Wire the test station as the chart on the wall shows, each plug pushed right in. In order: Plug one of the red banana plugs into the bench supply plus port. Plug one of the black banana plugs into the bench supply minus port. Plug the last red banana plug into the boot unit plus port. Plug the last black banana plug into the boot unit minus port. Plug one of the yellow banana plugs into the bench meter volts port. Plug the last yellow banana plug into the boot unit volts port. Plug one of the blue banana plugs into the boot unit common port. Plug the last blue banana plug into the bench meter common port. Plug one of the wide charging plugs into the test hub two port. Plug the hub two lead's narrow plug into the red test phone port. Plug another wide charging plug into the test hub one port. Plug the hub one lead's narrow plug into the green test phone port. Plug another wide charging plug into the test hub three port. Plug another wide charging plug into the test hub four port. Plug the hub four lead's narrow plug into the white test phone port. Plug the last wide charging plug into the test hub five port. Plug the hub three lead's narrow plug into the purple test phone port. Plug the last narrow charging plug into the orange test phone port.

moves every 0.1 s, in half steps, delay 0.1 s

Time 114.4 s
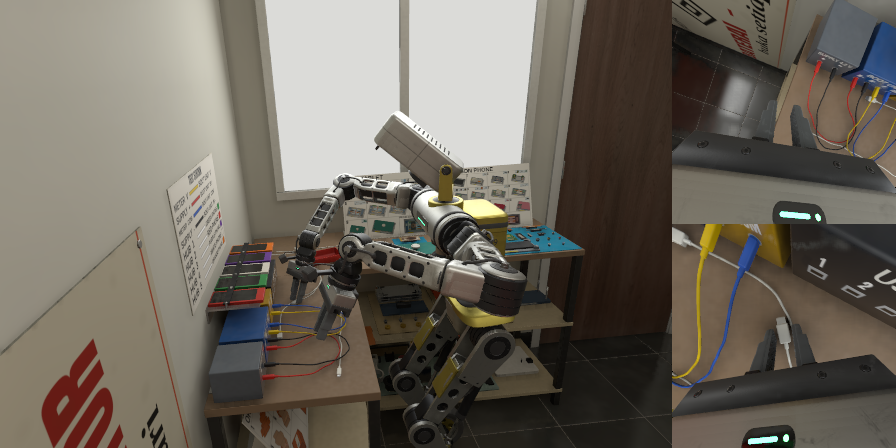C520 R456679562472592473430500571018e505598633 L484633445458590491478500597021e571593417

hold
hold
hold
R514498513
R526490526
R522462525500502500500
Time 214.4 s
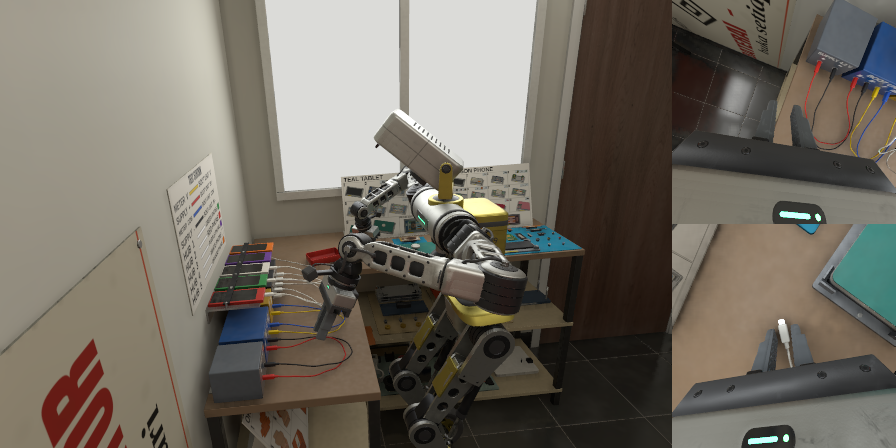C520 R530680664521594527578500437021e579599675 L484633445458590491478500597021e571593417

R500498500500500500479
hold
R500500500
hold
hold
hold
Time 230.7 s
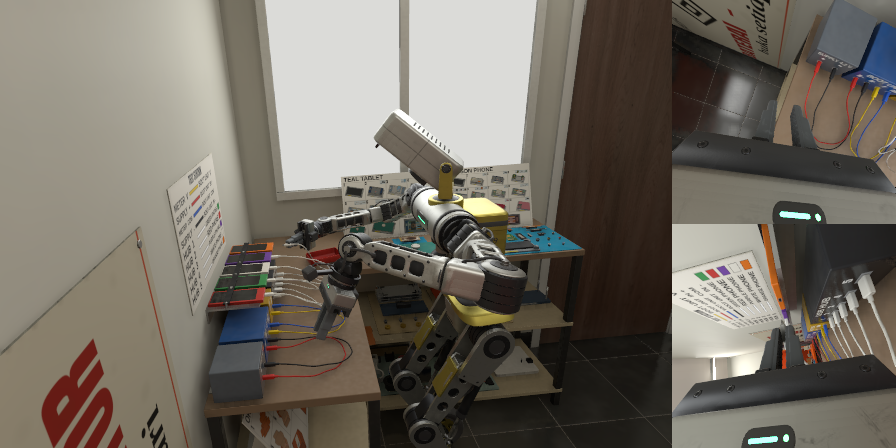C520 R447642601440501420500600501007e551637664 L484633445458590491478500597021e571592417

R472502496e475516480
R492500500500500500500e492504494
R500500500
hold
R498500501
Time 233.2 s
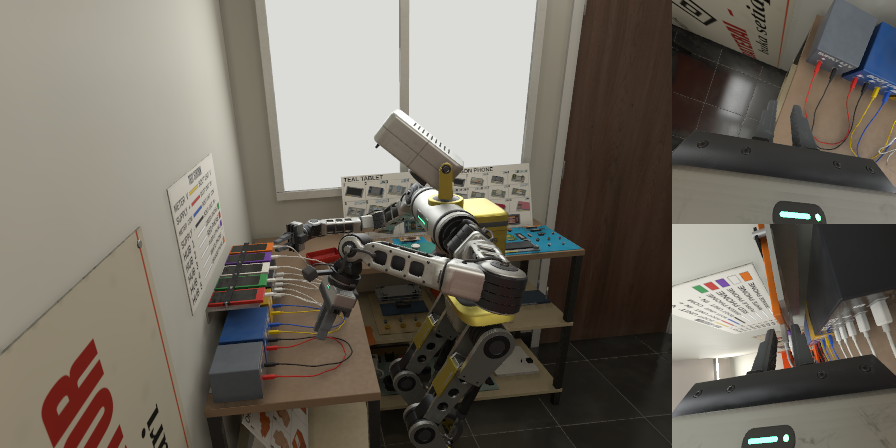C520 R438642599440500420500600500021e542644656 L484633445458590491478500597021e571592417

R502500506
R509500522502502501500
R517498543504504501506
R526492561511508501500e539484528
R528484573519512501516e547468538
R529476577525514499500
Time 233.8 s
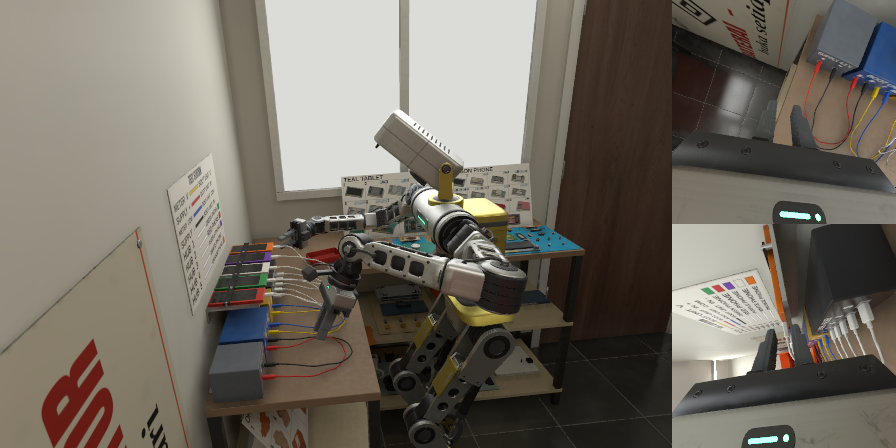C520 R441642608437503422500600504021e547642659 L484633445458590491478500597021e571592417

R527470578529516498526
R527470578529518498500
R526470576529516498509e549416538
R525472570528514496500e541432526
R520474563526514497504e537460514
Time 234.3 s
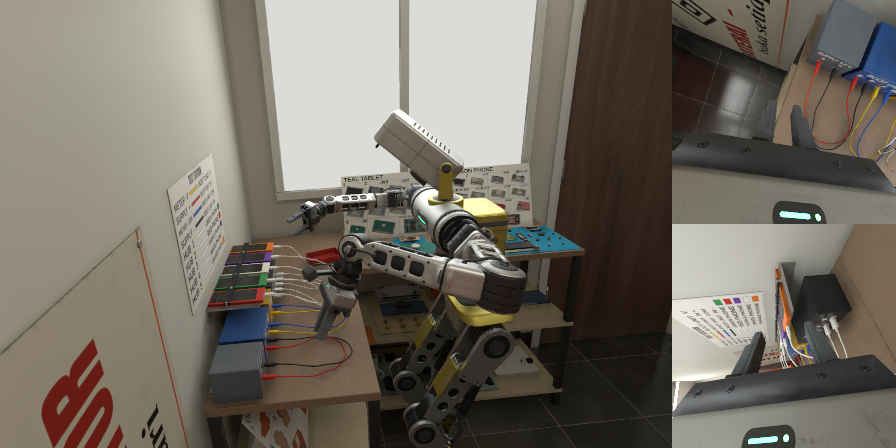C520 R449634629427522435503596529056e560623672 L484633445458590491478500597021e571592417

R517478551522512496500e529484506
R514484542515510496500e520496503
R507492525508506498500
R503498510
hold
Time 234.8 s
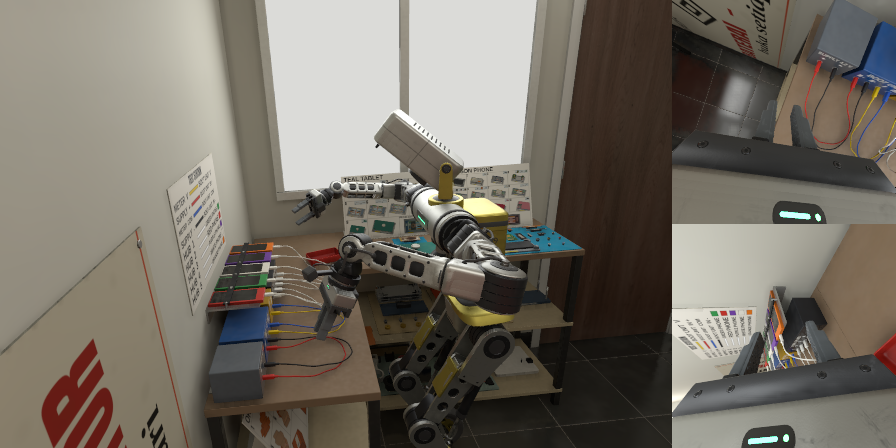C520 R453629641422535448510589544060e567618674 L484633445458590491478500597021e571592417

hold
hold
hold
hold
hold
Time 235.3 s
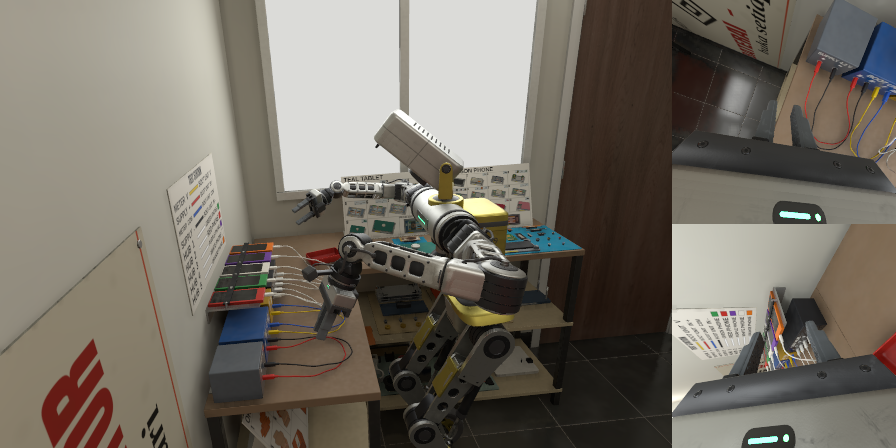C520 R453629641422535448510589544060e567618674 L484633445458590491478500597021e571592417

hold
hold
hold
hold
hold
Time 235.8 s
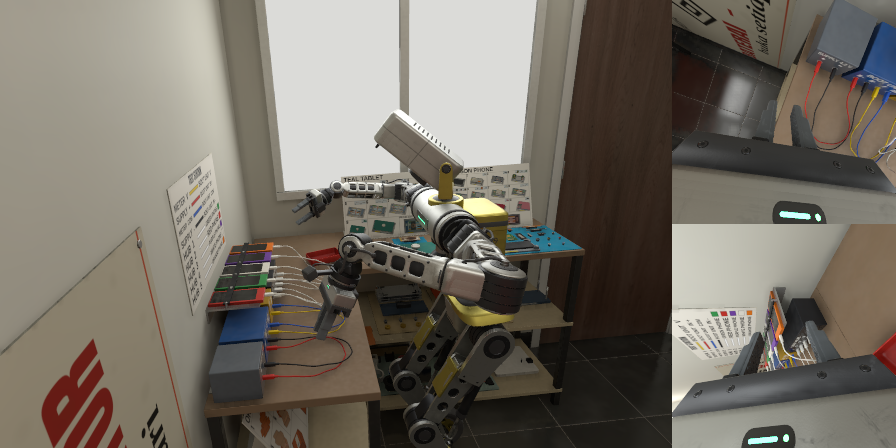C520 R453629641422534448510589544060e567618674 L484633445458590491478500597021e571592417

done
